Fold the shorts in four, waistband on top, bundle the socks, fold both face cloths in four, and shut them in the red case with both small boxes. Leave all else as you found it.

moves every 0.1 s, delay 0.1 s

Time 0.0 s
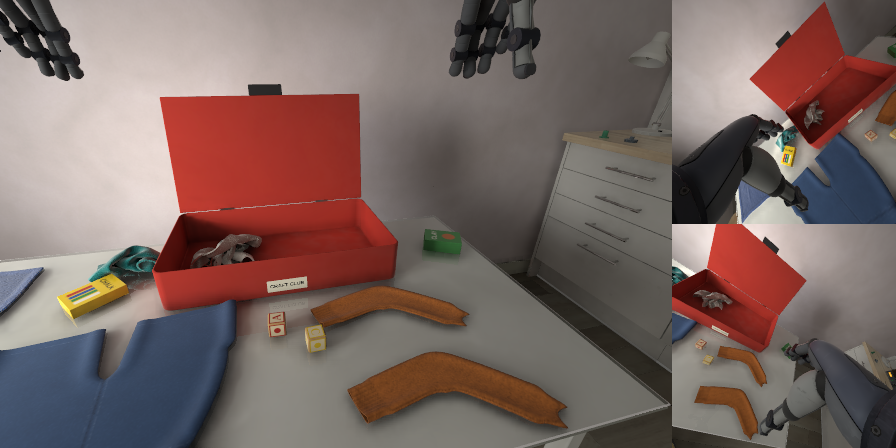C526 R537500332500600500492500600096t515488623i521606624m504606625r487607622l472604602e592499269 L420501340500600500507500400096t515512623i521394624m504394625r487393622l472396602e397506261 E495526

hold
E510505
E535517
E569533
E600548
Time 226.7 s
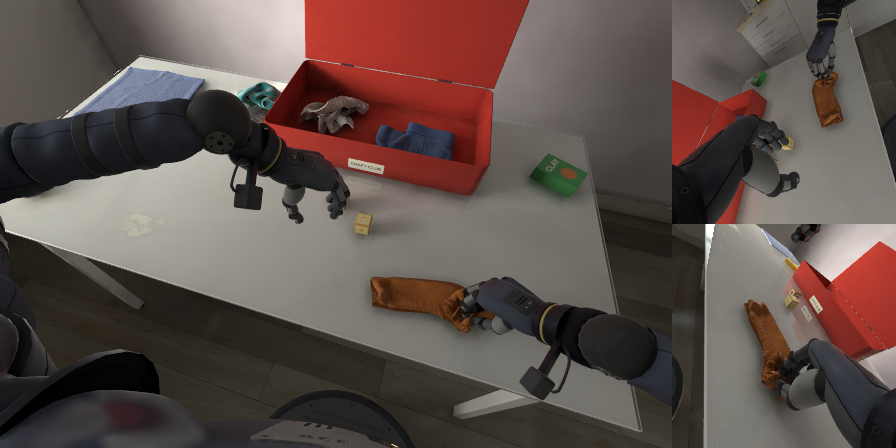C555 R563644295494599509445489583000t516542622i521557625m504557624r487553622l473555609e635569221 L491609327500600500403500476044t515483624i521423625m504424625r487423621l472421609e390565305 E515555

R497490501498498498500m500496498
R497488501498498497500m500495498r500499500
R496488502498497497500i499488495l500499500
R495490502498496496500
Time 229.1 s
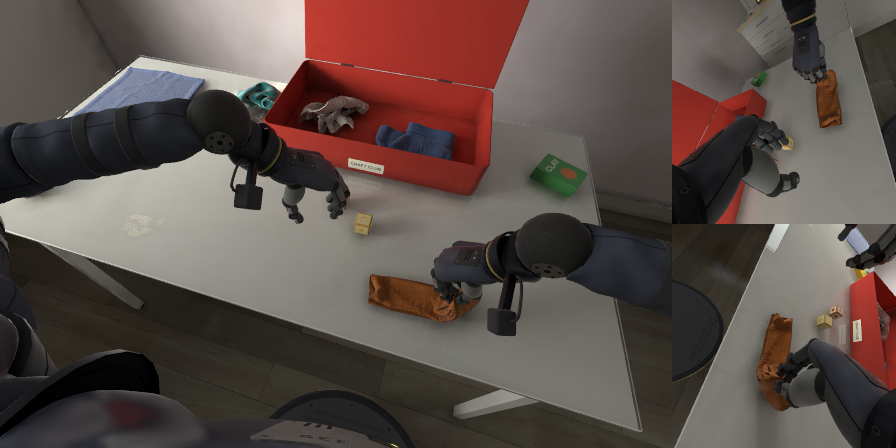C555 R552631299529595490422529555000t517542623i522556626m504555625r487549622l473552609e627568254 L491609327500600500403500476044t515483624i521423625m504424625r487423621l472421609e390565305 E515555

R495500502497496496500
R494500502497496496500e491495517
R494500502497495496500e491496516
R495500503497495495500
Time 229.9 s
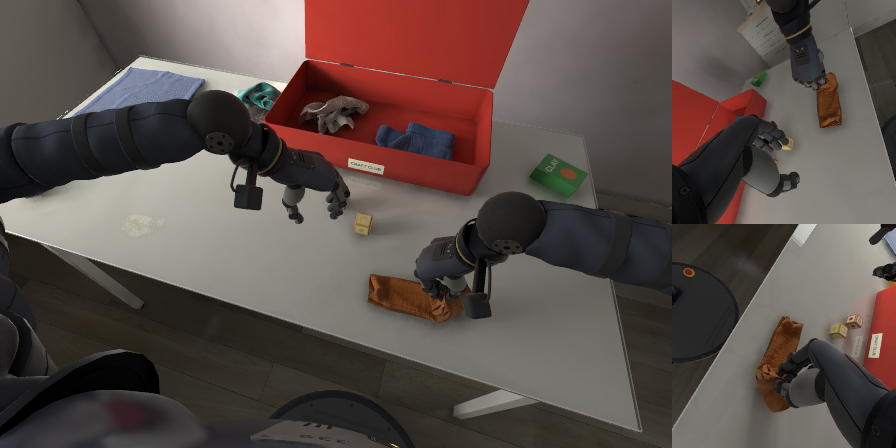C555 R548631301542590487420544540000t517542623i522556626m504554625r487549622l473552609e620567266 L491609327500600500403500476044t515483624i521423625m504424625r487423621l472421609e390565305 E515555

R494500502497495496500
R494500502497495495500
R495501502497495495500
R495502502497495496500
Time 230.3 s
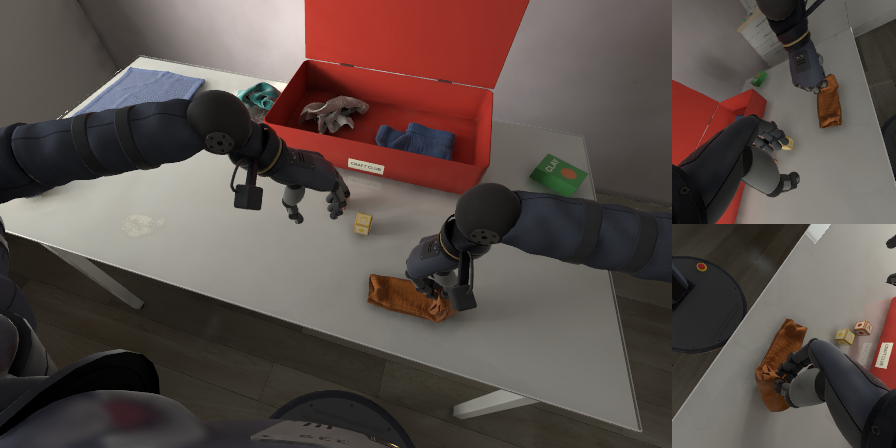C555 R546631302549586486420551533000t517542623i522556626m504554625r487549622l473552609e615566272 L491609327500600500403500476044t515483624i521423625m504424625r487423621l472421609e390565305 E515555

R495503502497495496500
R495504501497496496500m500495498
R494504501497496496500
R494505502497495496500
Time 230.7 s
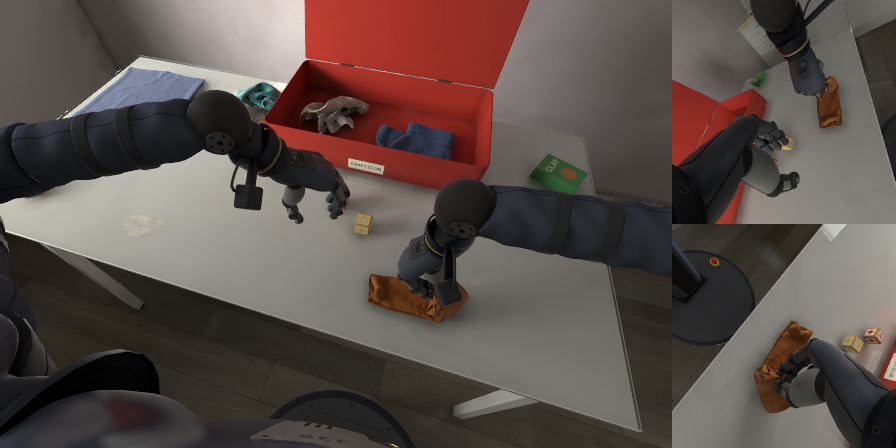C555 R544633302555582486422557525000t517542623i522556626m504554625r487549622l473552609e610566277 L491609327500600500403500476044t515483624i521423625m504424625r487423621l472421609e390565305 E515555

R495506502498495496500
R496509501498496496500
R497511501498497497500
R497511501498497498500
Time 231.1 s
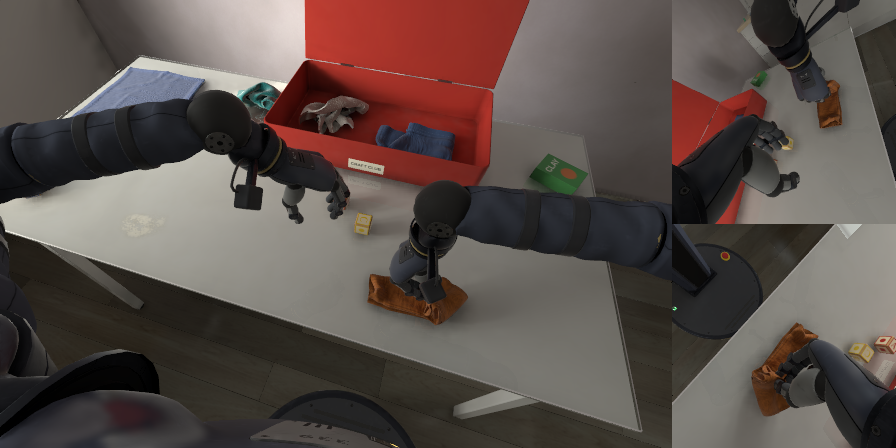C555 R542636303561578487424562518000t517542623i522556626m504554625r487549622l473552609e605567281 L491609327500600500403500476044t515483624i521423625m504424625r487423621l472421609e390565305 E515555

R498510501499498498500
R498508500
R499505500500499499500
hold
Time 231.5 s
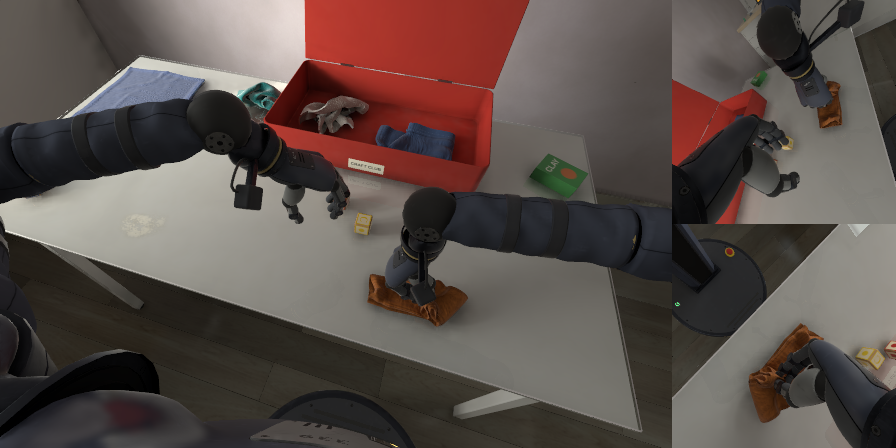C555 R541639303563577487425564515000t517542623i522556626m504554625r487549622l473552609e602570283 L491609327500600500403500476044t515483624i521423625m504424625r487423621l472421609e390565305 E515555

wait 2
R499499500t500516493i498488495m500497498r500502500l499501500
R498499500t499504498i499497498m500504500r500509500l499507501
R496499501t498490501i499507500m500511501r500512500l499515500
R496499501t499485502i500511500m500513501r500516500l501512500
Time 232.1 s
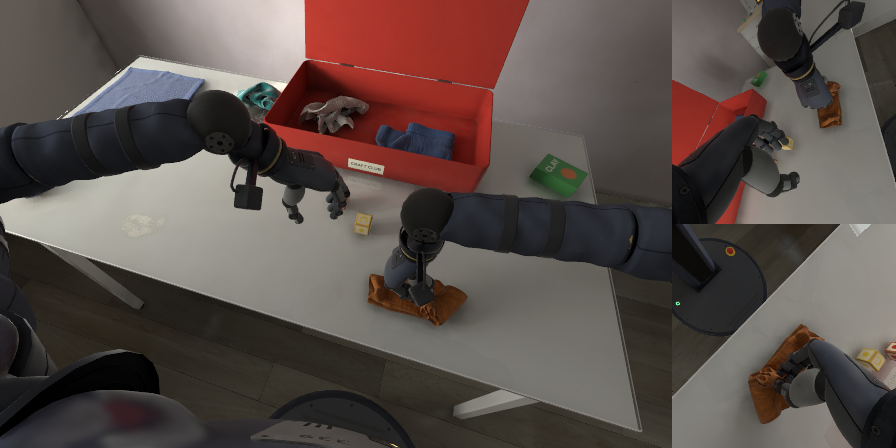C555 R541639304563576488425565515000t516542623i521557626m504555624r487552622l472554609e602570283 L491609327500600500403500476044t515483624i521423625m504424625r487423621l472421609e390565305 E515555

R496499500t499483502i500511500l500509499
R496499500500499501500t500491501i500506500l500506500
R496499500t500497500i500501500m500501500
Rt500501500
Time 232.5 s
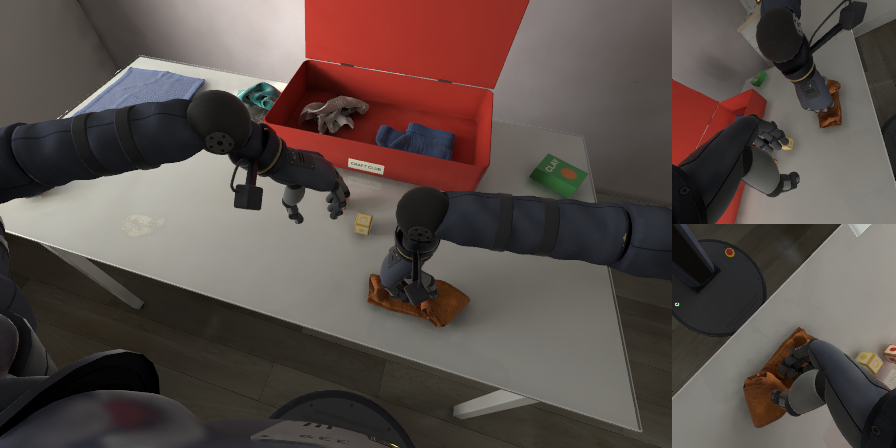C555 R539639304563577488425564514027t515526625i521568626m504567625r487567622l472568609e600570284 L491609327500600500403500476044t515483624i521423625m504424625r487423621l472421609e390565305 E515555

R499500500
hold
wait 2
R499499500500500501500t500498500i500502500m500502500r500502500l500502500
R498497501500500502500
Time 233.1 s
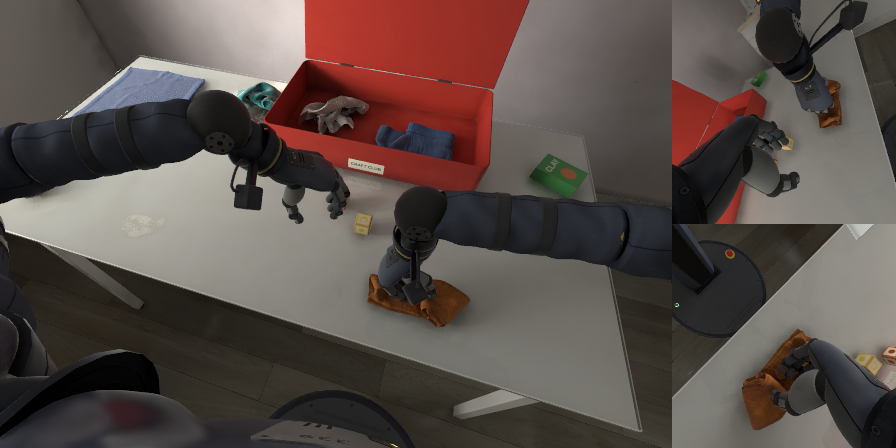C555 R538639304563577488424564514026t515526625i521567626m504568625r487568622l472570610e600570284 L491609327500600500403500476044t515483624i521423625m504424625r487423621l472421609e390565305 E515555

R497496501500500503500
R496495501501500503500
R495494501501501505500
R494492501501501506500
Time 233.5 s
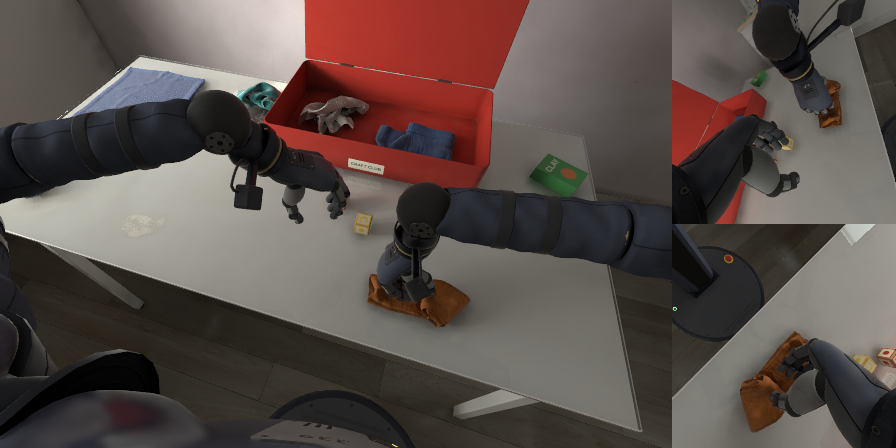C555 R537638304560579489422561514030t515525625i521569626m504569625r487570622l472572609e601570284 L491609327500600500403500476044t515483624i521423625m504424625r487423621l472421609e390565305 E515555

R495491501502500507500
R496490501502500507500t500497500i500503500m500503500r500503500l500503500
R499489500502501508500t500490500i500510500m500510500r500510500l500510500e512496492
R501489500501502508500e514494491
